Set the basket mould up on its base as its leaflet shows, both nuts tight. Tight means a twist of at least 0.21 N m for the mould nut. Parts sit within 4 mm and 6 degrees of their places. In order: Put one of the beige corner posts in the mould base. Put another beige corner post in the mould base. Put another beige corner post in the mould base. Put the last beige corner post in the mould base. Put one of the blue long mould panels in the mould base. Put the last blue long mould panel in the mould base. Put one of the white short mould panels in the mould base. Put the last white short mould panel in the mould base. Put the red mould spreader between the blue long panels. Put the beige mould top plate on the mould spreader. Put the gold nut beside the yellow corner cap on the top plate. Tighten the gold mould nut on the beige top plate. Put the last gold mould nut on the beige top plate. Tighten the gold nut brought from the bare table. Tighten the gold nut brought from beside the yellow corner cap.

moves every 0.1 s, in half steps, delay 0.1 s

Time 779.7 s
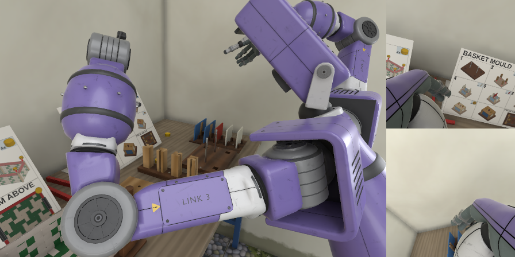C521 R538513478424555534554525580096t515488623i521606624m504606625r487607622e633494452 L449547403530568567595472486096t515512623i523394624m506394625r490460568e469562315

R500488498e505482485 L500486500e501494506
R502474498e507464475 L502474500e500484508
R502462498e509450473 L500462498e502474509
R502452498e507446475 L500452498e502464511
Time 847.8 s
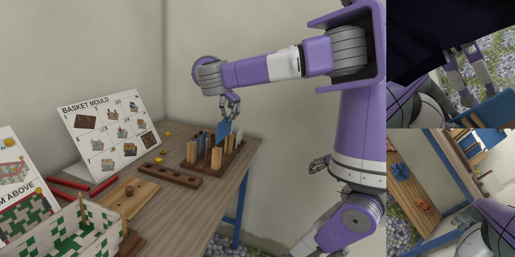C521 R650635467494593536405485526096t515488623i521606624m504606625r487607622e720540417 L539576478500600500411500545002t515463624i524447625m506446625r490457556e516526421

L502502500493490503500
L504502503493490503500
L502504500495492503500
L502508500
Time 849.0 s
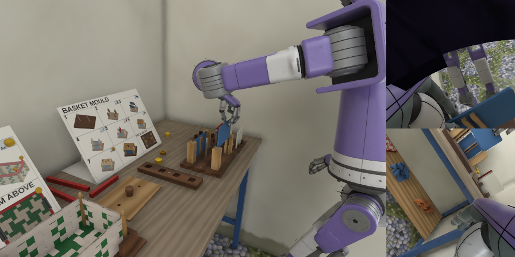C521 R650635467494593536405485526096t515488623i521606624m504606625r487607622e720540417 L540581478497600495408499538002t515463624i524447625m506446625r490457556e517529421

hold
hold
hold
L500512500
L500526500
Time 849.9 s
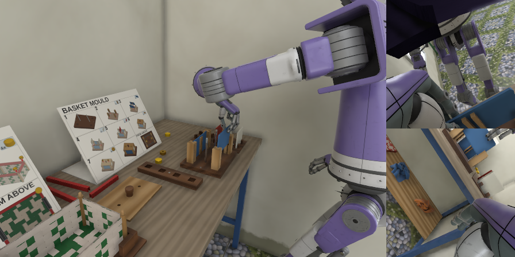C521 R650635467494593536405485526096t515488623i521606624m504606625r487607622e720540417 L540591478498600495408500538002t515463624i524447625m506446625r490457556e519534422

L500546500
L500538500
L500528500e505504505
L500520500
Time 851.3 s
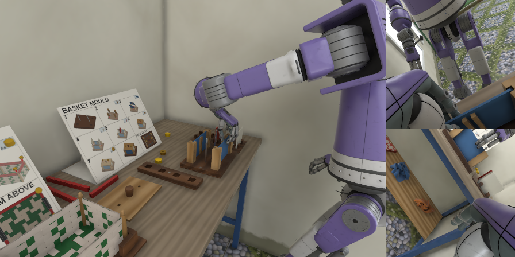C521 R650635467494593536405485526096t515488623i521606624m504606625r487607622e720540417 L540601478497600495408499538007t515466624i524445625m506443625r490457556e521536423

Lt500504500i500492500m500494500r500501505
Lr500502506
L500498500r500502506
L500486500m500498500r500501505
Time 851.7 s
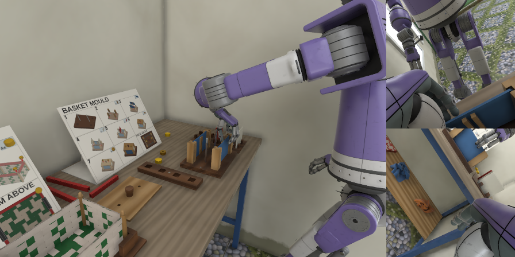C521 R650635467494593536405485526096t515488623i521606624m504606625r487607622e720540417 L540601478497600495408499538017t515470624i524437625m506437625r490459561e521536423

L500470500i500499500
L501456504500494500500r500500502
L504452509498482500500
L509468516496462497500r500500501
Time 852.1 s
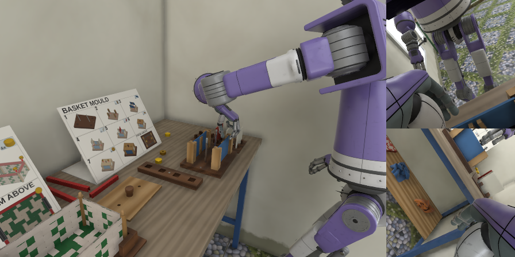C521 R650635467494593536405485526096t515488623i521606624m504606625r487607622e720540417 L540594479497600495407499536019t515470624i524436625m506436625r490460565e520535422

L512488521494444497500
L514500525493434497500
L513500527493432497500e491504474
L515500527494430497500
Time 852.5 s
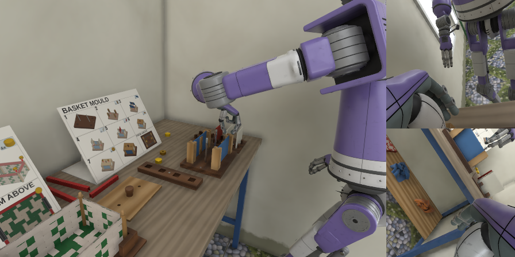C521 R650635467494593536405485526096t515488623i521606624m504606625r487607622e720540417 L542591483502600490400502497019t515470624i524436625m506436625r490460566e519535419

L514502525494430497500
L514500525494432497500
L514500525494430497500
L516500525494430497500
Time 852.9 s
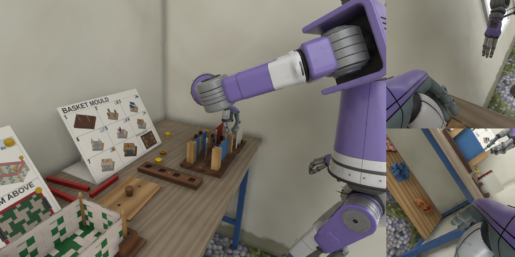C521 R650635467494593536405485526096t515488623i521606624m504606625r487607622e720540417 L546592489510599489417502445019t515470624i524436625m506436625r490460566e516537411

L516500525494430497500e491498470
L514502523495432495500e491496472
L514500525497430493500
L516502523499430494500
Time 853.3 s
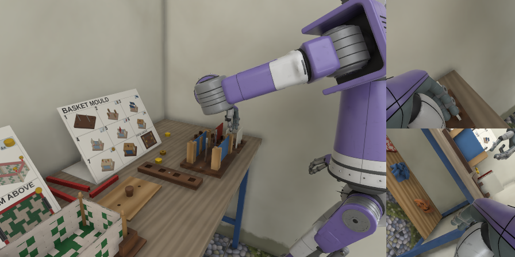C521 R650635467495593536405485526096t515488623i521606624m504606625r487607622e720540417 L549592494518598492453501412019t515470624i524436625m506436625r490460566e515537406

L516498523499430494500
L516500523499430494500
L516502523501430494500
L516502523501430494500
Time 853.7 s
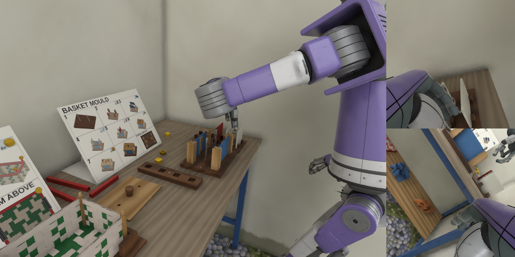C521 R650635467494593536405485526096t515488623i521606624m504606625r487607622e720540417 L552592499523597500494502400019t515470624i524436625m506436625r490460566e515538403

L516500523503430493500
L514500525503428493500
L516500525503428493500
L516502523503430494500
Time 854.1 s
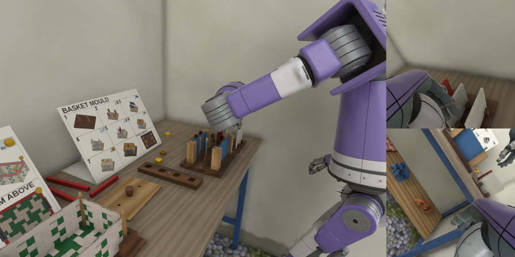C521 R650635467494593536405485526096t515488623i521606624m504606625r487607622e720540417 L556592505525596516548502412019t515470624i524436625m506436625r490460566e523550406

L516506523503430494500e555548543
L516510521503434494500e558542549
L515510519501438496500e558536549
L512510514501454496500
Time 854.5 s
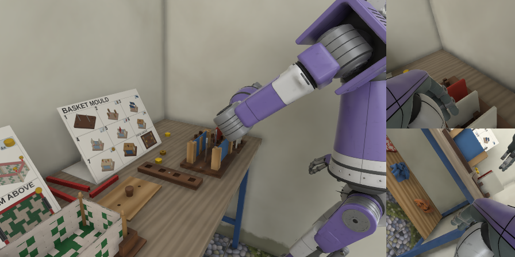C521 R650635467495593536405485526096t515488623i521606624m504606625r487607622e720540417 L559593510518594528583501444019t515470624i524436625m506436625r490460566e535559416

L508504510500470498500
hold
hold
L498502500500500500500
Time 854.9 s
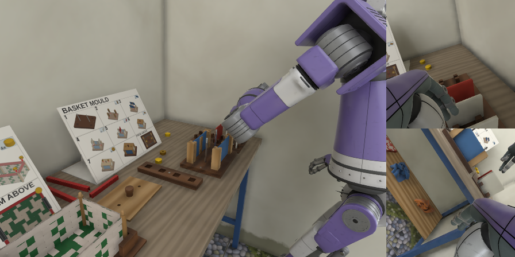C521 R650635467494593536405485526096t515488623i521606624m504606625r487607622e720540417 L560593511515594531589500455019t515470624i524436625m506436625r490460566e539561419

hold
L500504500
L502512502
L503524505
L504536509
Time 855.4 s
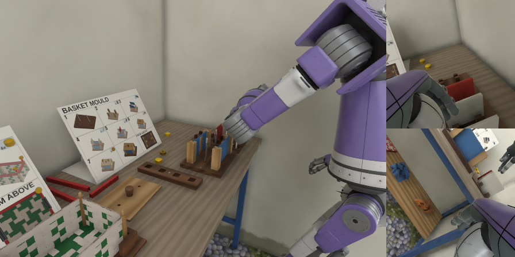C521 R650635467494593536405485526096t515488623i521606624m504606625r487607622e720540417 L560596511516594531589500455019t515470624i524436625m506436625r490460566e539562419

L504542509
L504538509
L505532507
hold
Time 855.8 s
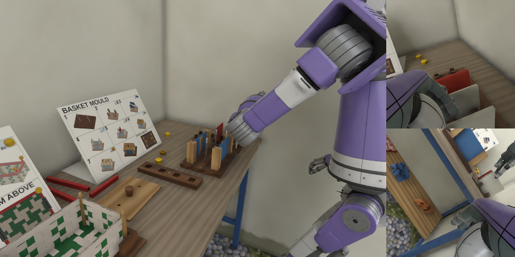C521 R650635467494593536405485526096t515488623i521606624m504606625r487607622e720540417 L561604513515594531589500455019t515470624i524436625m506436625r490460566e542564419

L502506500
L500500500
hold
Lt500498500i500503500m500502500
Lt500496500i500505500m500504500
hold
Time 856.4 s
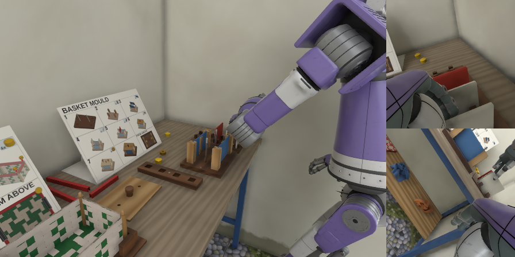C521 R650635467494593536405485526096t515488623i521606624m504606625r487607622e720540417 L561605513516594531589500455018t515469624i524437625m506436625r490460566e543564419

Lt500496500i500505500m500504500
Lt500496500i500505500m500504500
Li500505500m500504500
Lt500496500i500505500m500504500
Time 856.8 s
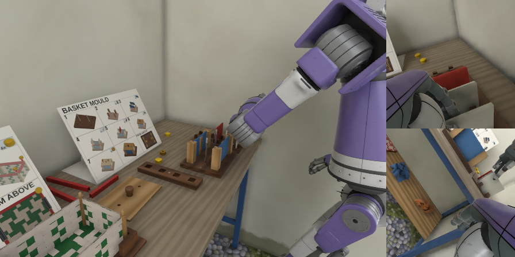C521 R650635467494593536405485526096t515488623i521606624m504606625r487607622e720540417 L561605513516594531589500455006t515464624i524444626m506442625r490460566e543564419

Lt501500500i500503500m500504500
Lt500501500i500500499m500504500
Lt500499499i499501499m500499500
Lt500493498i499504499m500500499r500500499
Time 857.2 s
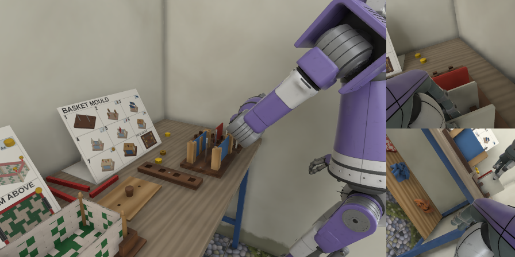C521 R650635467494593536405485526096t515488623i521606624m504606625r487607622e720540417 L561604513516594531589500455004t515465625i524446625m507446625r490460566e543564419

Lt501488497i499506499m499502499r500500497
L500498500t501487496i499508498m499505498e495494505
L500486500r500500497
L498468500r500500497
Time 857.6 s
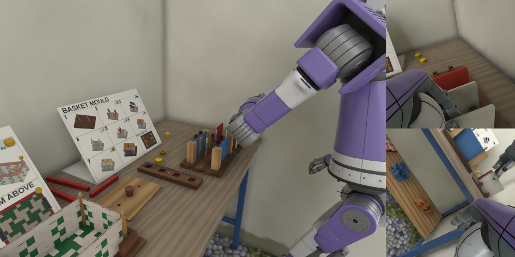C521 R650635467494593536405485526096t515488623i521606624m504606625r487607622e720540417 L561604513515594531589500455002t515463624i524446626m506445625r490460563e542564419

L496450497500502500500
L491436492500508500500r500500497
L476426477498524500500
L458416464498540500500r500499497e421448453
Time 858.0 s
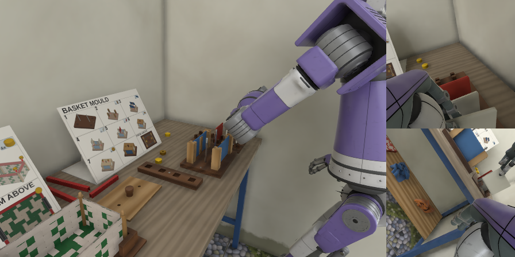C521 R650635467494593536405484526096t515488623i521606624m504606625r487607622e720540417 L560593512517594530587500451001t515463624i524447626m506445625r490460560e537560418

L446408453500552500500e407430434
L439404446500558500500
L432414439500562500500r500499498
L425428431500564500500
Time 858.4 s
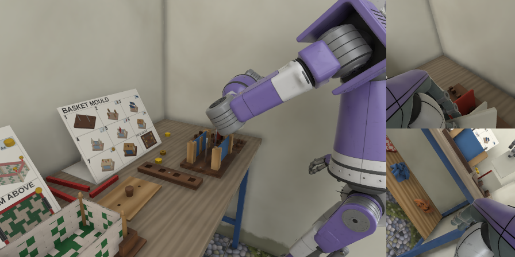C521 R650635467494593536405485526096t515488623i521606624m504606625r487607622e720540417 L551577503525594523568500427001t514463624i524447626m506445625r490459558e523549407

L417458421498566498500
L411484418498566498500t502489497i497507497r500499499
L409496420500566498500
L411498422500568498500
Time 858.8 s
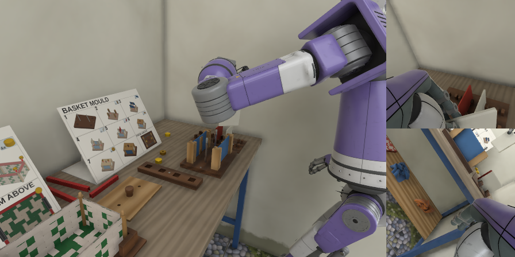C521 R650635467494593536405484526096t515488623i521606624m504606625r487607622e720540417 L533568485533594507523499403002t514463624i524447626m506445625r490457556e512531382

L416500425500568498500
L420504428500568498500
L429518434502566498500
L441532444500558498500
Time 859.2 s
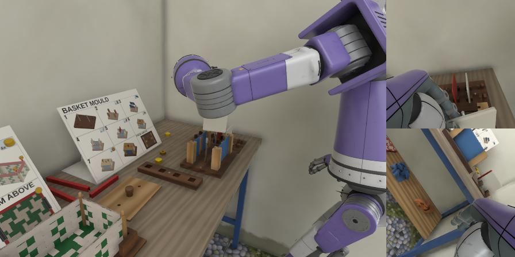C521 R650635467494593536405484526096t515488623i521606624m504606625r487607622e720540417 L516568469533594492477500403002t514463624i523447626m506445625r490457555e512529380

L464540465498538500500
L485538483498518502500
L497524495
L500510498
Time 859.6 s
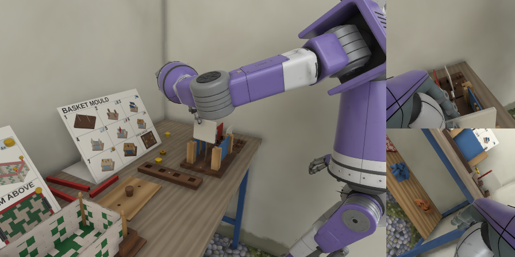C521 R650635467494593536405485526096t515488623i521606624m504606625r487607622e720540417 L510575463531594485455501411002t514463624i523447626m506445625r490457555e512531383

L500502500
hold
hold
L500500500500496498500
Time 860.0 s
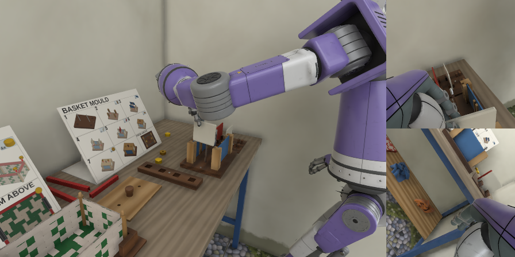C521 R650635467494593536405485526096t515488623i521606624m504606625r487607622e720540417 L509576463531594485455500411002t514463624i523447626m506445625r490457555e512531383

L500502500499492496500
L500502500499488496500
L500502502499488496500
L500506500500492498500
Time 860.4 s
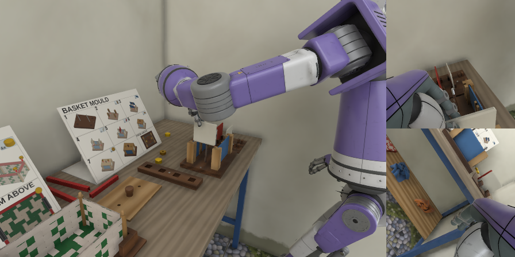C521 R650635467494593536405485526096t515488623i521606624m504606625r487607622e720540417 L510576463534593487462501408002t514463624i523447626m506445625r490457555e512532382

L498510500
L500512500
L500512500
L500512500
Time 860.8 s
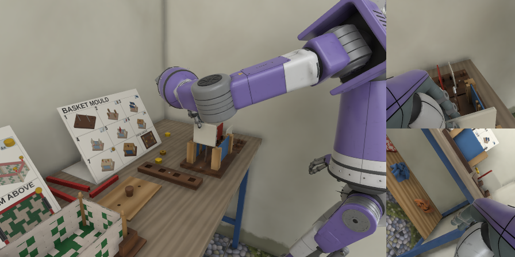C521 R650635467494593536405485526096t515488623i521606624m504606625r487607622e720540417 L510578463535593487463501407002t514463624i523447626m506445625r490457555e513533382

L500512500
L500512500
L500512500
L500512500
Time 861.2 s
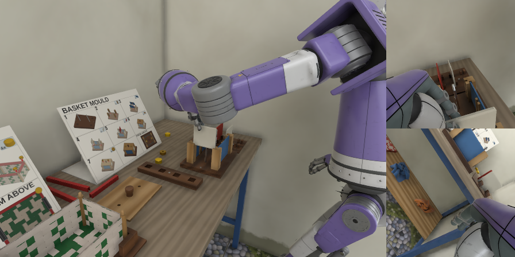C521 R650635467494593536405485526096t515488623i521606624m504606625r487607622e720540417 L510581463535593487463501407002t514463624i523447626m506445625r490457555e513534382

hold
hold
hold
L500512500
L500526500
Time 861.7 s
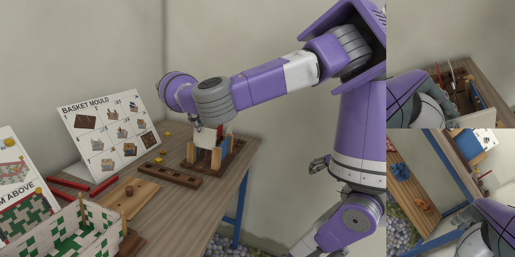C521 R650635467494593536405485526096t515488623i521606624m504606625r487607622e720540417 L510582463535593487463501407002t514463624i523447626m506445625r490457555e513534382

L500540500t501490497i499508497
L500546500
L500550500
L500550500
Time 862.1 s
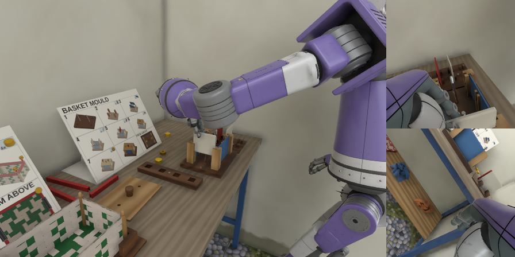C521 R650635467494593536405485526096t515488623i521606624m504606625r487607622e720540417 L510590463535593487463501407002t514463624i524447626m506445625r490457555e515538384

L500546500e504512511
L500538500
L500528502
L500520500
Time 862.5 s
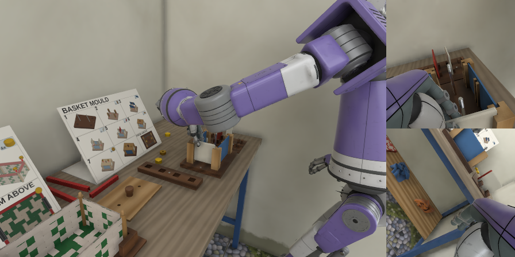C521 R650635467494593536405485526096t515488623i521606624m504606625r487607622e720540417 L510599463535593487463501407002t514463624i524447626m506445625r490457555e516540386

L500510500
L500504500
hold
hold
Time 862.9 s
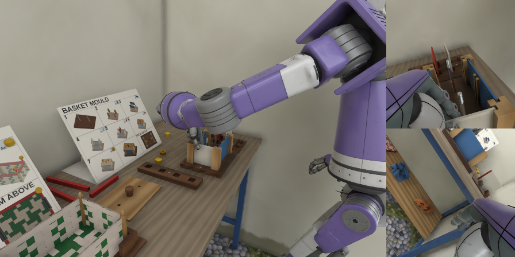C521 R650635467494593536405485526096t515488623i521606624m504606625r487607622e720540417 L510601463535593487463501407002t514463624i524447626m506445625r490457555e516541386

L500500500t501495498i499504498m500502499
L500498500t499500500i500501500m500501500
Lt500501500i500499500m500499500
Lt500501500i500498500m500498500
Lt500502500i500497500m500497500
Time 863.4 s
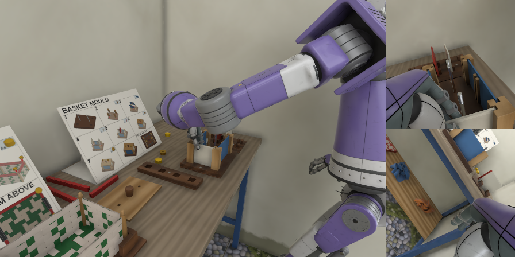C521 R650635467494593536405485526096t515488623i521606624m504606625r487607622e720540417 L510601463535593487463501407004t514465625i524446626m506444625r490457555e516541386

Lt500502500i500497500m500497500
Lt501504500i500493500m500496500r500501504
Lt501502500r500501505
Li500496500r500501505
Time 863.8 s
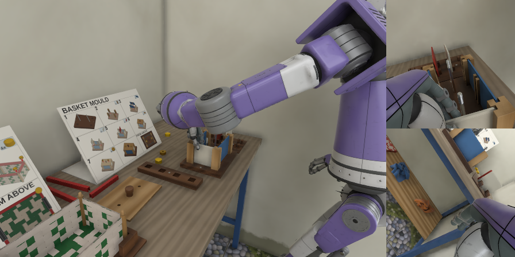C521 R650635467494593536405485526096t515488623i521606624m504606625r487607622e720540417 L510601463535593487463501407012t514468625i524441626m506440625r490458557e516541386

L498498500t500501500i500498500m500498500r500501506
L496486499t500503500i500497500m500496500r500501505
L495470503498498500500r500501504
L496454509498494500500
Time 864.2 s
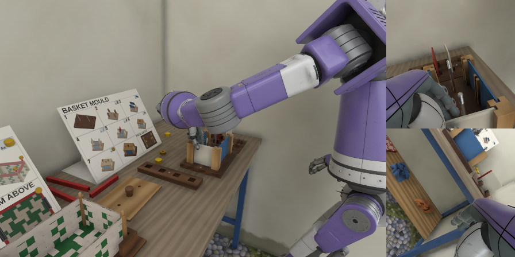C521 R650635467494593536405485526096t515488623i521606624m504606625r487607622e720540417 L509599463535593487463501407018t515470625i524437626m506437625r490459564e515540385

L501446518500488500500
L519448538500470502500r500500501
L542460557499450504500
L558478572499438506500
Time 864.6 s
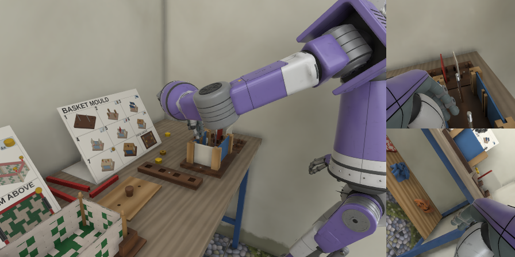C521 R650635467494593536405485526096t515488623i521606624m504606625r487607622e720540417 L511589469535593491477500403020t514471625i524436626m506435625r490460566e514537382

L565490579501434506500
L569498586501432506500
L569498586501434504500
L571500589501432504500
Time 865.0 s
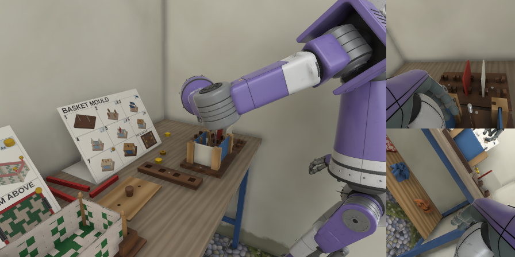C521 R650635467495593536405485526096t515488623i521606624m504606625r487607622e720540417 L524587486531595506523499403020t515471625i524436626m506435625r490460566e515539386

L571500590499432504500
L569502590497430506500e548560613
L567508588497430506500e562556626
L561520578497436506500e573550619
